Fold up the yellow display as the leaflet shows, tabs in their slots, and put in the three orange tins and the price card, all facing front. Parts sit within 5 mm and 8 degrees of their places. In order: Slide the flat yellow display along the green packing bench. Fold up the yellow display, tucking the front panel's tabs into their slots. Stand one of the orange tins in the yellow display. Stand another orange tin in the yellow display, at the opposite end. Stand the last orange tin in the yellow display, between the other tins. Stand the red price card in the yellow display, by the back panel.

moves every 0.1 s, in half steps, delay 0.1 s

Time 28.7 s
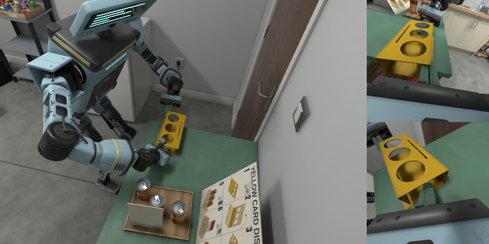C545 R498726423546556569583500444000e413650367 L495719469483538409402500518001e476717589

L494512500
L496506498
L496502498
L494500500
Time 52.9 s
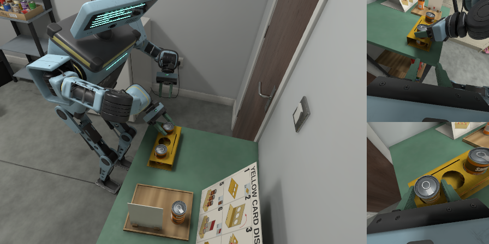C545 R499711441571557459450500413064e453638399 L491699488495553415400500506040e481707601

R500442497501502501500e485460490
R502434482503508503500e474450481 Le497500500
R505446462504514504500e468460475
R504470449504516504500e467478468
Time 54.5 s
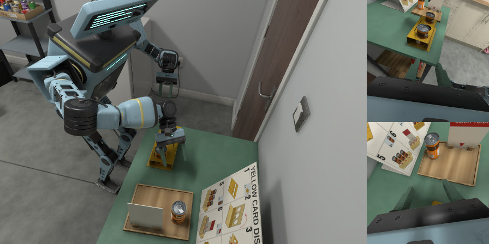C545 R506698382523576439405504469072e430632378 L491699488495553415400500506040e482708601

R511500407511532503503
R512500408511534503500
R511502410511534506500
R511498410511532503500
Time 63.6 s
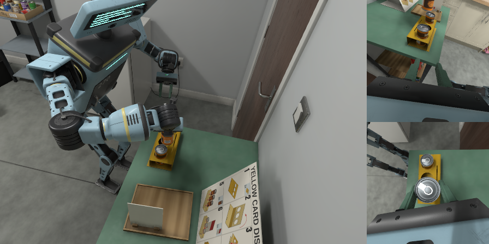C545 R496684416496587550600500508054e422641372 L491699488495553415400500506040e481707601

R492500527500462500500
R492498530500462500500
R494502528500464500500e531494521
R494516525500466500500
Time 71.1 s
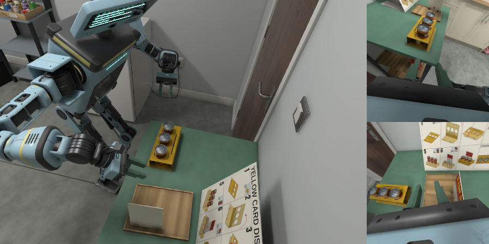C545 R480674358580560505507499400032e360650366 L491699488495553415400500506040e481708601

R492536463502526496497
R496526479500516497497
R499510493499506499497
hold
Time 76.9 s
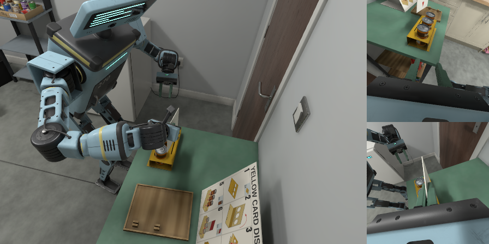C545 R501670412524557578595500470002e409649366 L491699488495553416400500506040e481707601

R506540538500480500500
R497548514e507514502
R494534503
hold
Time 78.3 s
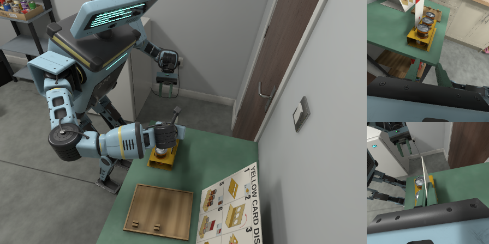C545 R503682421514560579598500483002e419653369 L491699488495553415400500506040e481707601

R500512500
R500510500501500499500
R500508497
R499508493504500499500
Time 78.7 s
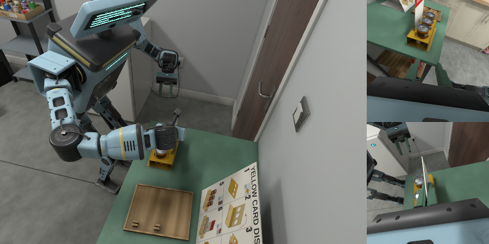C545 R503684421514560579598500483002e419654370 L491699488495553415400500506040e481707601

R499508493506500500500
hold
hold
R500500500
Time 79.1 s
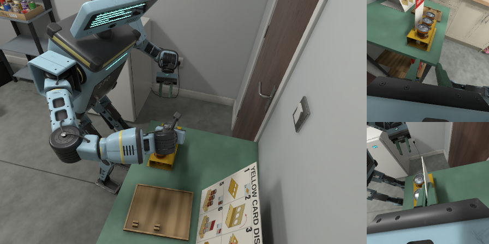C545 R503686420514558581598500483002e418656369 L491699488495553415400500506040e481707601

hold
R500504500
R500518500
R500534500
R500540500
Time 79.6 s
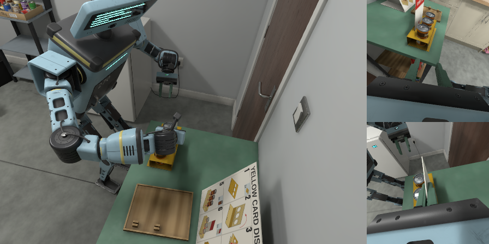C545 R503687420514558580599500483002e418657369 L491699488495553415400500506040e481707601

R500538500
R500534500
R500524500
R499514499
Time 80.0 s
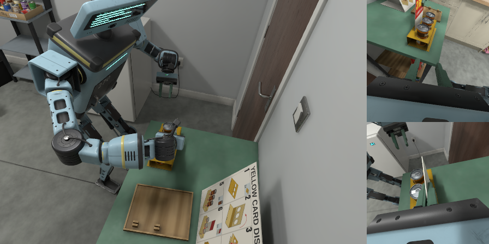C545 R503695420514557581599500483002e418660370 L491699488495553415400500506040e481707601

hold
hold
hold
R501506499500500500522
hold
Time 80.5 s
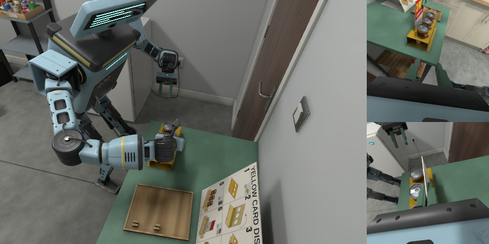C545 R503696420514557581599500483002e418661370 L491699488495553415400500506040e481707601

hold
hold
R499498501
hold
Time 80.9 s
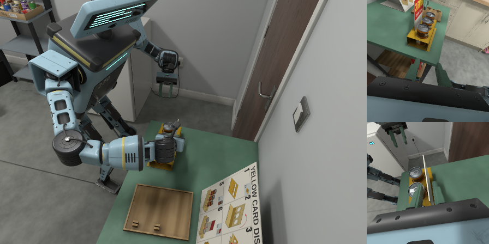C545 R503697420514557581599500483024e418661370 L491699488495553415400500506040e481707601

R497486489500500500504
R495460472e494476494
R493436455e490466493
R487424443e490466493
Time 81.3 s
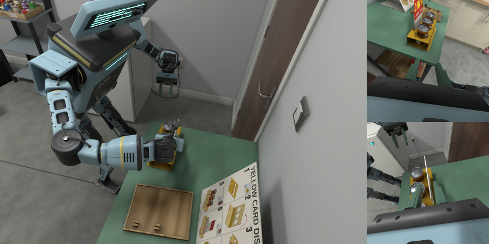C545 R503693417514557581598500483028e417659369 L491699488495553415400500506040e481708601

R486420433e492464494
R486422428
R488428432500500500503
R487438440
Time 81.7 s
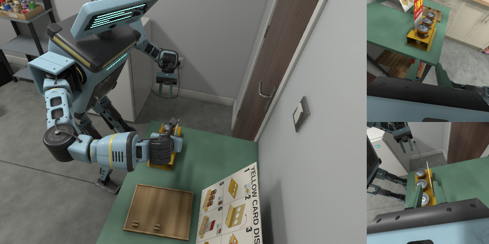C545 R500677403514558580598500482028e416651368 L491699488495553415400500506040e481708601

R491456459
R496480482500498500500
hold
hold
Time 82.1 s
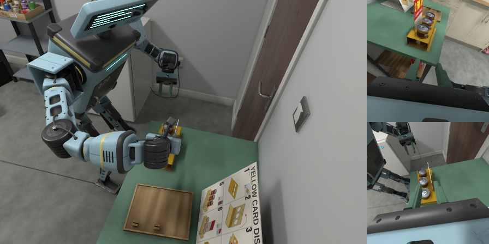C545 R498667394514558581599500483031e417648369 L491699488495553415400500506040e481708601

hold
R500500500
hold
hold
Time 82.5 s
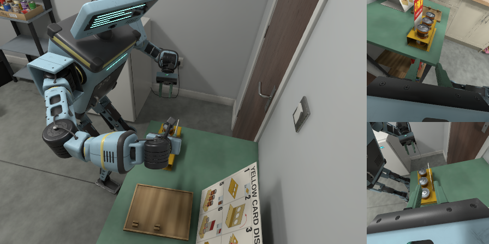C545 R498667394514558581599500483031e417648369 L491699488495553415400500506040e481708601

hold
hold
hold
hold
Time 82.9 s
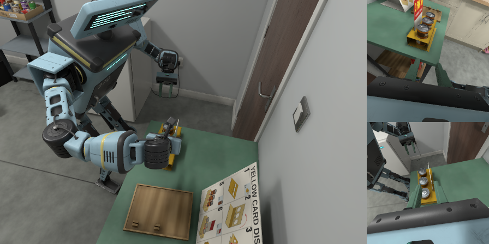C545 R498667394514558581599500483031e417648369 L491699488495553415400500506040e481708601

done
